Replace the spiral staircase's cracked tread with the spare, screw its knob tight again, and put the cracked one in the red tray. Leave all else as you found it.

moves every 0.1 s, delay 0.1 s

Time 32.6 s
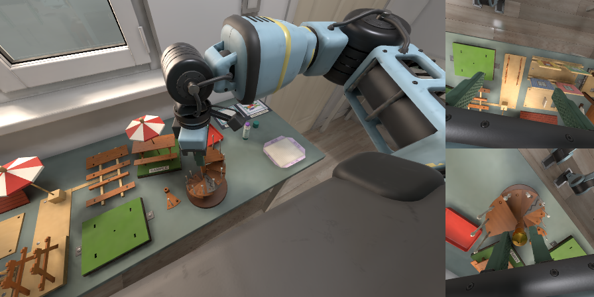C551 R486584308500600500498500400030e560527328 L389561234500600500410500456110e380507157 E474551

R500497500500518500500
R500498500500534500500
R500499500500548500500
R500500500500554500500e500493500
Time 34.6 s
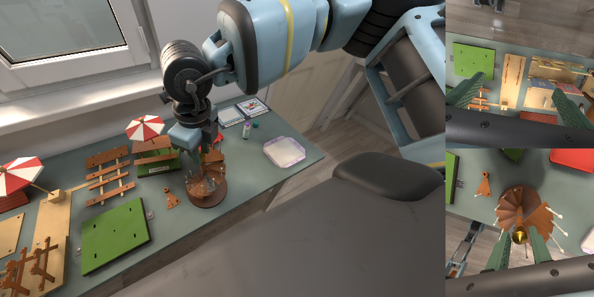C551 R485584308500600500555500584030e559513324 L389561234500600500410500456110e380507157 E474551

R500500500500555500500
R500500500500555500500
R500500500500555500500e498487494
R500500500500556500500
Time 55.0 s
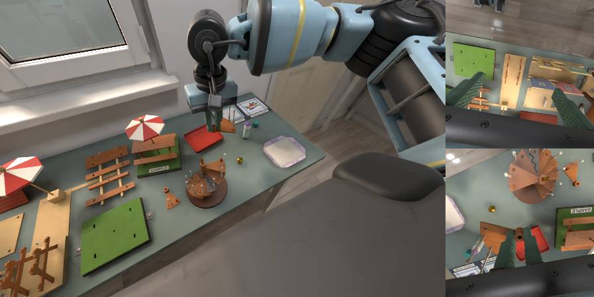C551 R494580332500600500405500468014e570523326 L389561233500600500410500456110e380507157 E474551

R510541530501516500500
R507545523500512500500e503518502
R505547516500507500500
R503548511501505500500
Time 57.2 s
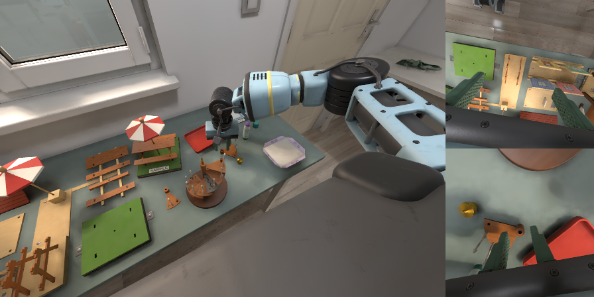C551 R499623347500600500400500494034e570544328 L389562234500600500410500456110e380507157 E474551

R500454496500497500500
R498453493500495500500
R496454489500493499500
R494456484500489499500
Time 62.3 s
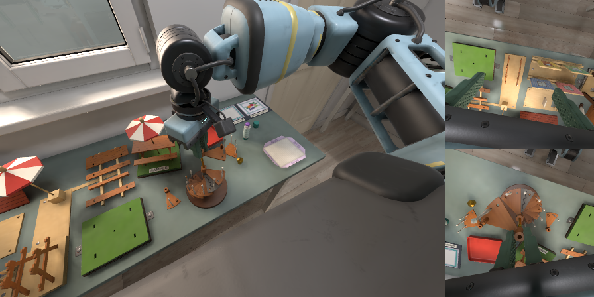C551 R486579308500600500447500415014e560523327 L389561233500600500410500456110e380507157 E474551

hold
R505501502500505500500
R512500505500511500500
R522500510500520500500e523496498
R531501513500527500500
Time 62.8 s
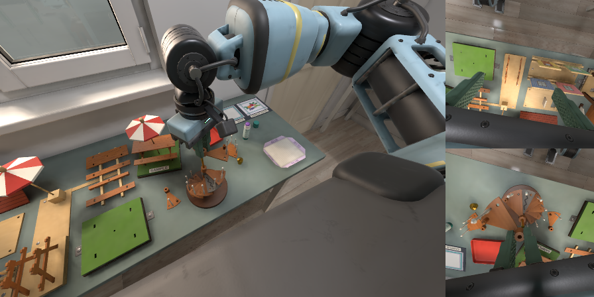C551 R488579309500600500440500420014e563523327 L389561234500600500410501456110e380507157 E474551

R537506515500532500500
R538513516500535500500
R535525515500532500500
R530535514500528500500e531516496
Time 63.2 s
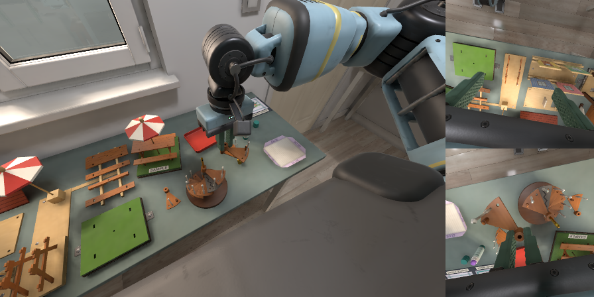C551 R503581315500600500411500455014e579524325 L389561233500600500410501456110e380507157 E474551

R523542511500521500500e522518496
R516544507500515500500e513519498
R511547504500510500500
R507546504500506500500
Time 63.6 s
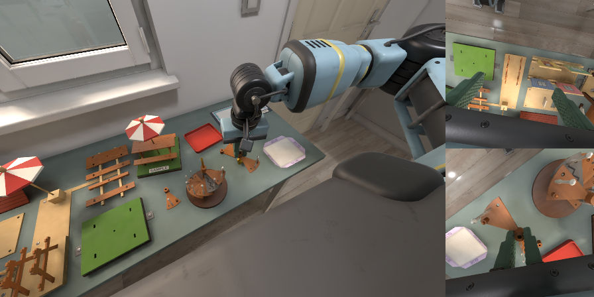C551 R513599319500600500401500487014e589532324 L389561234500600500410501456110e380507157 E474551

R504547502500504500500
R501544501
R500537500e494515502
R500528500
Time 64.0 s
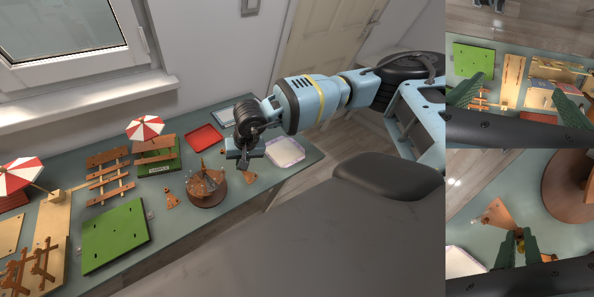C551 R515619320500600500400500493014e589543324 L389562234500600500410500456110e380508157 E474551

R500518500
R500511500
hold
R500501500500500500520
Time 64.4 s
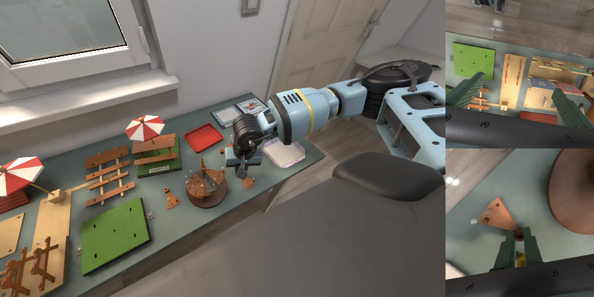C551 R515628321500600500400500493014e587546325 L389562234500600500410500456110e380507157 E474551

hold
hold
hold
hold
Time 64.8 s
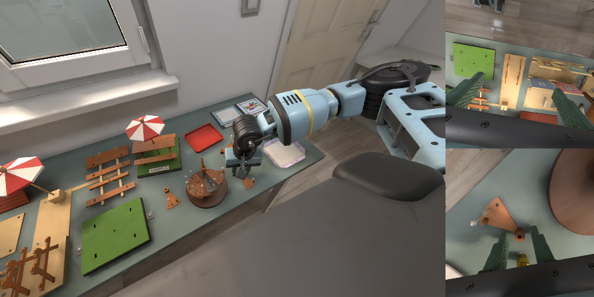C551 R515629321500600500400500493034e587546325 L389562234500600500410500456110e380507157 E474551

hold
R500494500
R500486500
R500474500
R500463500
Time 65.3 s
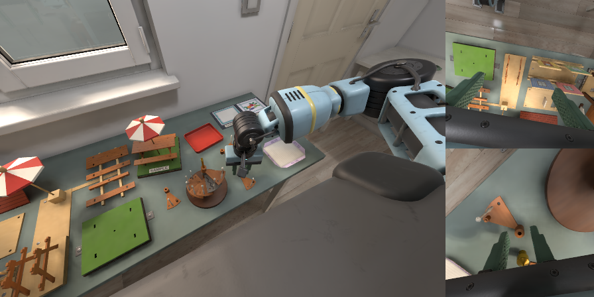C551 R515625320500600500400500493034e588545325 L389562234500600500410500456110e380507157 E474551

R499456499
R496453498500499500500e500477499
R493453497500497500500e496474499
R489453495500495500500 Le500499500
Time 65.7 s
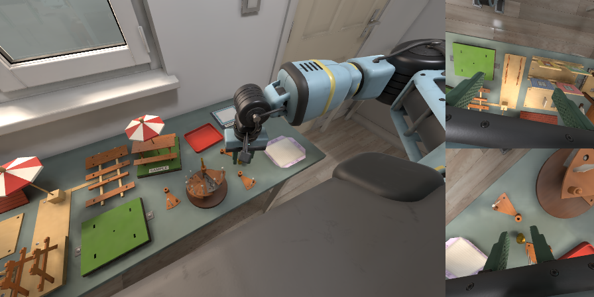C551 R514605320500600500400500492034e590536324 L389561233500600500410500456110e380507157 E474551

R482455493500493500500
R476462488499491499500e475480504 Le500503501
R466465486500487500500e464477505
R459476483500484500500e457484506
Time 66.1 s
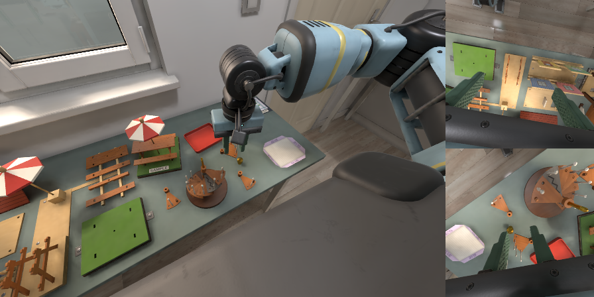C551 R505586316500600500402500480034e583527325 L389561234500600500410500456110e380507157 E474551

R458488482500483500500e455491505
R461496483500484500500e456496503
R472500488500489500500e469498501
R484500493500493500500
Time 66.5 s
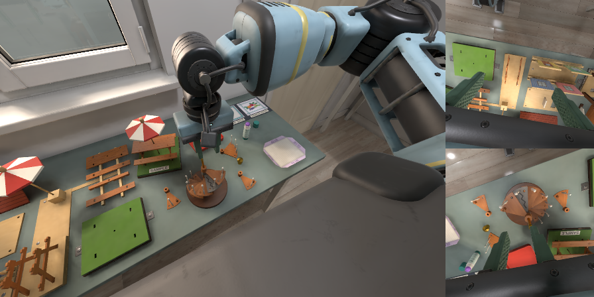C551 R488582309500600500409500458034e565522327 L389561233500600500410500456110e380507157 E474551

R493500497
hold
hold
R500505500500500500493
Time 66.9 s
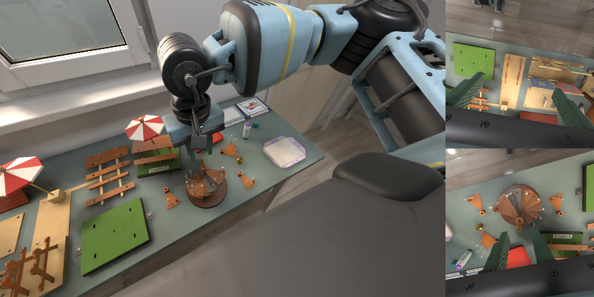C551 R486581308500600500411500454034e560522326 L389561233500600500410500456110e380507157 E474551

R501511500500499500500
R501520500
R500526501
R500529500
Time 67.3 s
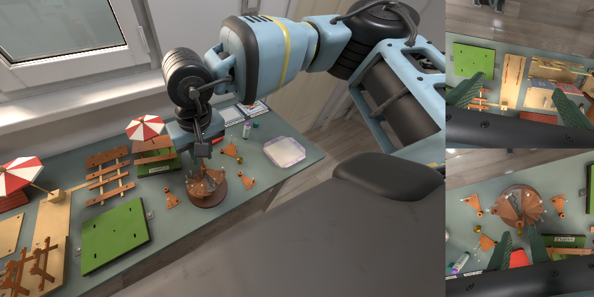C551 R486588308500600500412500453027e560524327 L389561233500600500410500456110e380507157 E474551

R500526500
R500520500
R500512500
R500505500
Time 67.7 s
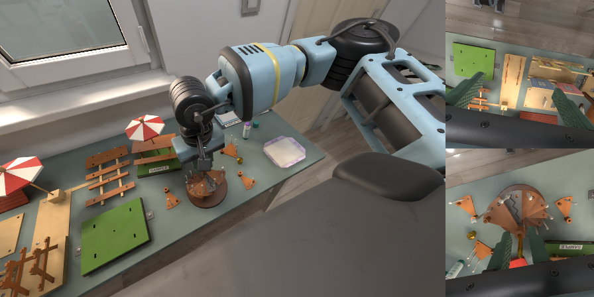C551 R486598308500600500412500453027e559530328 L389561233500600500410500456110e380507157 E474551

hold
hold
R500500500500500500482
hold
hold
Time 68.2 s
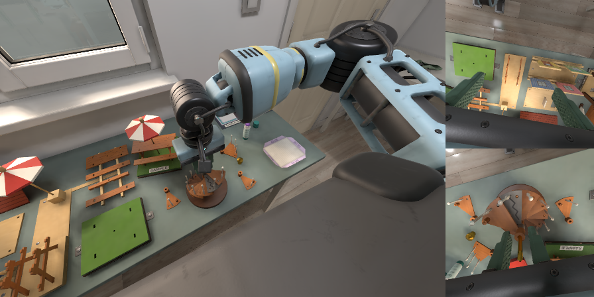C551 R486598308500600500412500453024e559531328 L389561233500600500410500456110e380507157 E474551

hold
hold
R500500500500500500494
hold
R500500500500500500504
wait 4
R500496500
R500491500
R500481500e501487498
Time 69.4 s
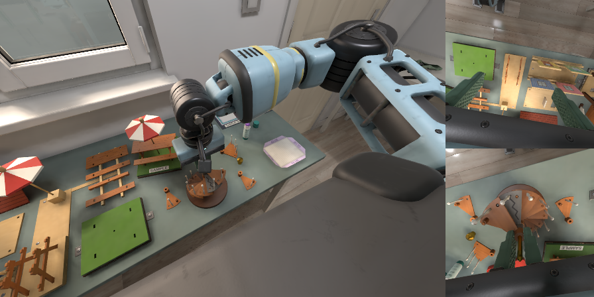C551 R486598308500600500412500453014e559531328 L389561233500600500410500456110e380507157 E474551

R500473499e504483498
R500467500e503483498
R501468500e503485497
R500474500e502486497
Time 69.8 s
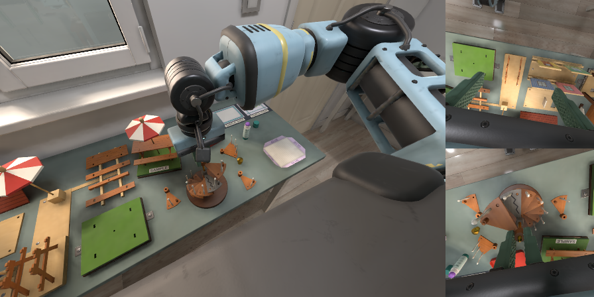C551 R486587308500600500412500453014e560525327 L389561234500600500410500456110e380507157 E474551

R500485500499500500500e501492498
R500492500
hold
hold
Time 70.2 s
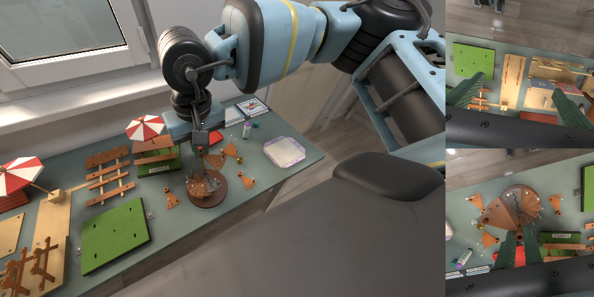C551 R486579308500600500412500453014e560521326 L389561234500600500410500456110e380507157 E474551

hold
hold
R500501506500499500500
R501501515
R503502529500498500500
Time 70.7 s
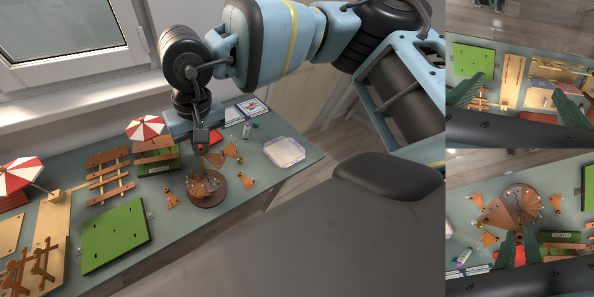C551 R486579310500600500412500452014e560521327 L389561234500600500410500456110e380507157 E474551

R504505541501496500500
R504516545501496500500
R504529543500496500500
R503539534500497500500e503519503
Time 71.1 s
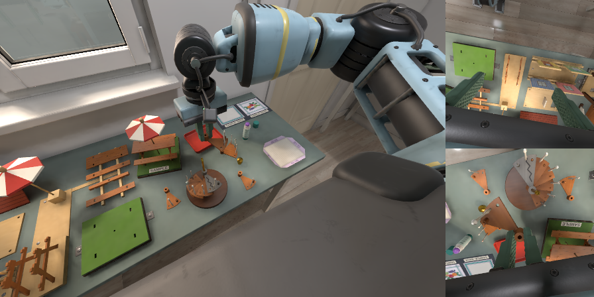C551 R487584327500600500415500448014e564526327 L389561234500600500410500456110e380507157 E474551

R502545525501498500500e499521503
R501548516501498500500e499522502
R501550510
R500549507
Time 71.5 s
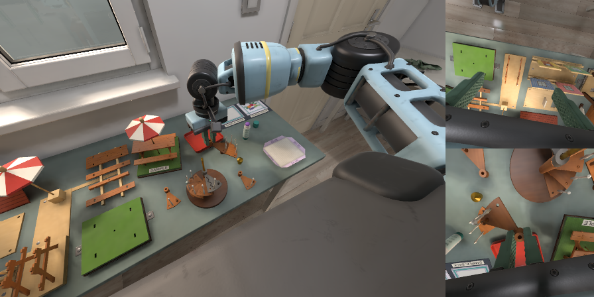C551 R488604337500600500417500445014e564536329 L389562234500600500410500456110e380508157 E474551

R500551504
R499542502
R500533500500500501500
R500522500
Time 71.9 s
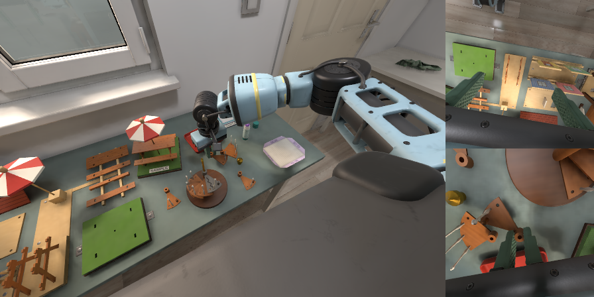C551 R488625338501600500417500445014e561546329 L389562234500600500410500456110e380508157 E474551

R500513500
hold
R500501500500500500520
hold
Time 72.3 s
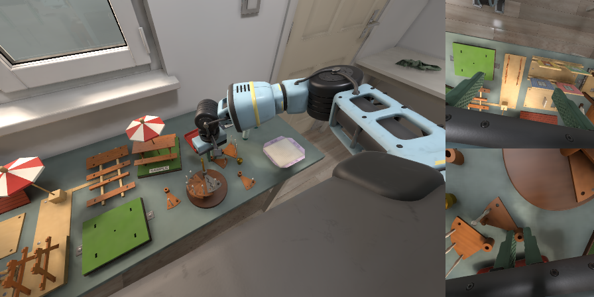C551 R488629338500600500417500445014e561550329 L389562234500600500410500456110e380508157 E474551

hold
hold
hold
hold
R500494500
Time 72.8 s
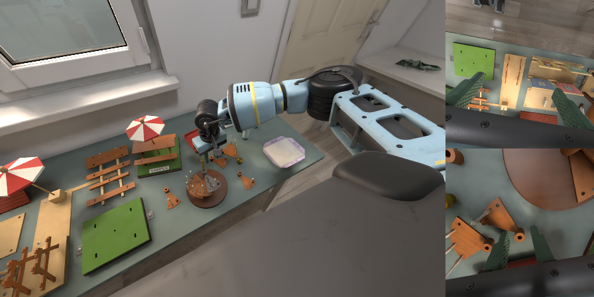C551 R488629338500600500417500445034e561550329 L389562234500600500410500456110e380508157 E474551

R500486500
R500474499
R500464499e503478502
R500457498500501500500
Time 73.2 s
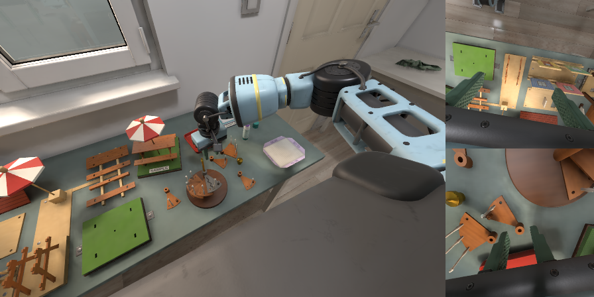C551 R488621338500600500417500445034e562547329 L389562234500600500410500456110e380508157 E474551

R501454496500502500500
R499452494500504500500
R499454489500506499500
R498455483500510499500
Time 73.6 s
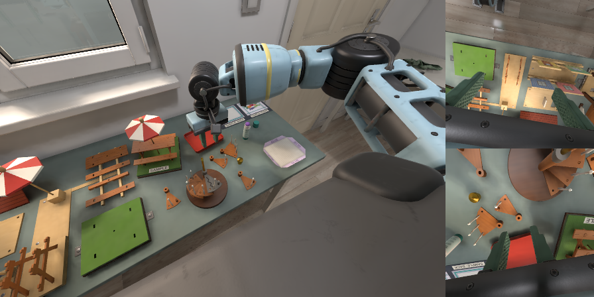C551 R488600336500600500414500449034e564536329 L389561233500600500410500456110e380507157 E474551

R498459477500514500500e500477497
R497466467500520500500e498477497
R496475458499525500500e494480496
R495486456499526500500
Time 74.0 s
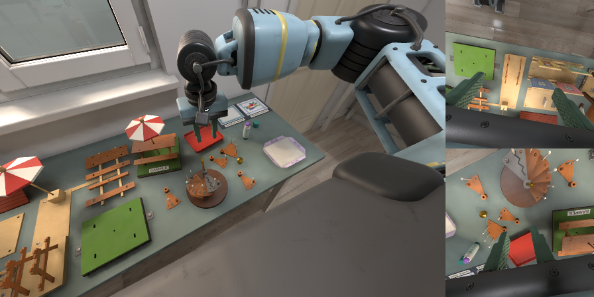C551 R487584324500600501404500472034e564526327 L389561234500600500410500456110e380508157 E474551

R496496461500524500500
R497499472500518500500
R499500482499511500500
R500500492499505500500
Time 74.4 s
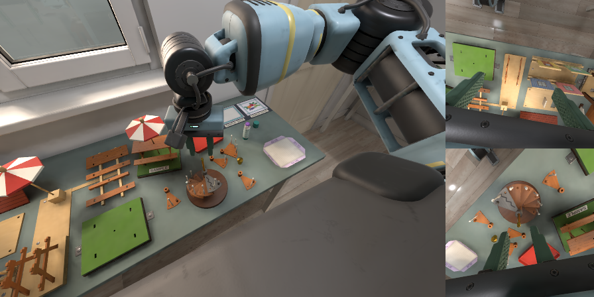C551 R486582309500600501400500502034e560521326 L389561234500600500410500456110e380507157 E474551

hold
hold
hold
R500506500500500500493
R500514500
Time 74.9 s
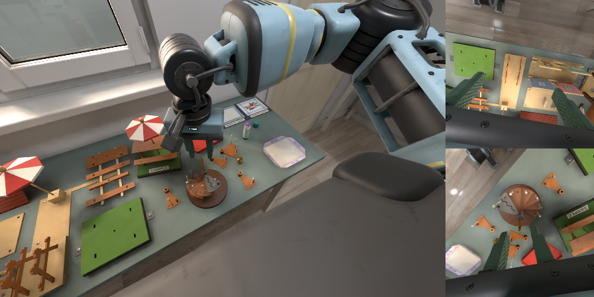C551 R486582308500600500400500505034e560521326 L389561234500600500410500456110e380507157 E474551

R500525500
R499533500500499500500
R499536500e497515503
R500534500
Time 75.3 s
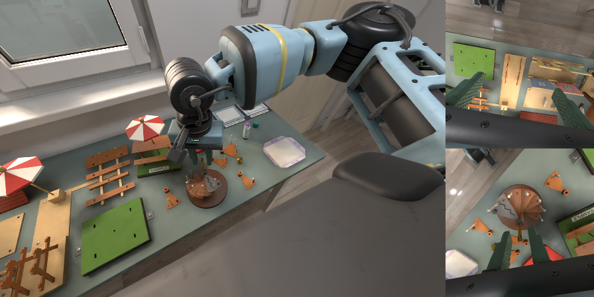C551 R486591308500600500400500504027e559526328 L389561234500600500410500456110e380507157 E474551

R500524500
R500516500
R500507500
hold
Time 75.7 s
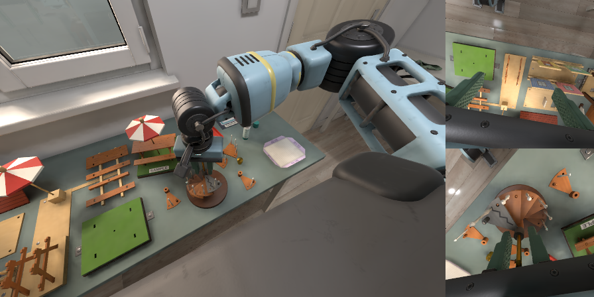C551 R486603308500600500400500504027e558531328 L389561234500600500410500456110e380507157 E474551

hold
R500500501500500500482
hold
hold
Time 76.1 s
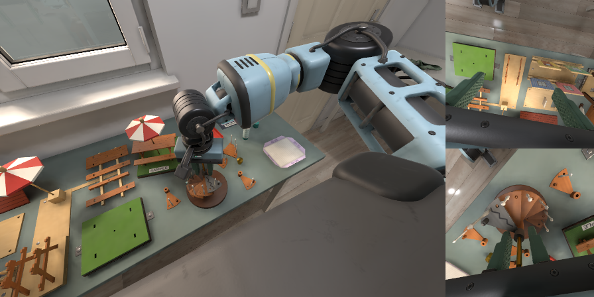C551 R486603308500600500400500504024e558532328 L389561234500600500410500456110e380507157 E474551

hold
hold
R500500500500500500494
hold
R500500500500500500504
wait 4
R500495500
R500488500
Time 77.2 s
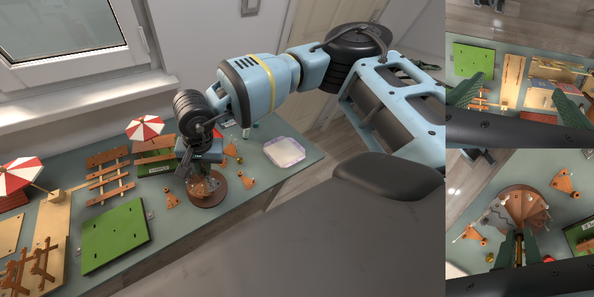C551 R486603308500600500400500504014e558532328 L389561234500600500410500456110e380507157 E474551

R500476499
R501467499
R500460500
R500460500e502477495
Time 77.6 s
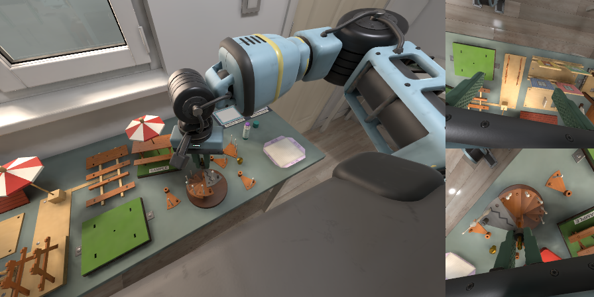C551 R486592308500600500400500504014e559527328 L389561234500600500410500456110e380507157 E474551

R500469500
R500480499
R500491500
R500497501
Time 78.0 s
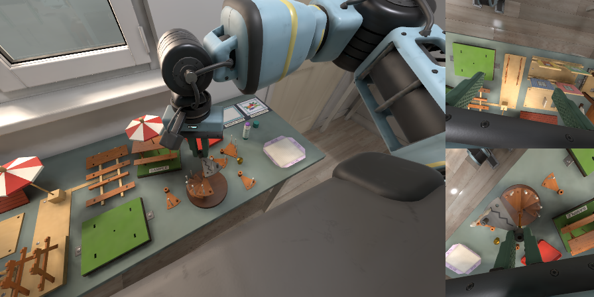C551 R486580307500600500400500504014e560520326 L389561233500600500410500456110e380507157 E474551

hold
hold
R505500503500502500500
R512500508500503500500
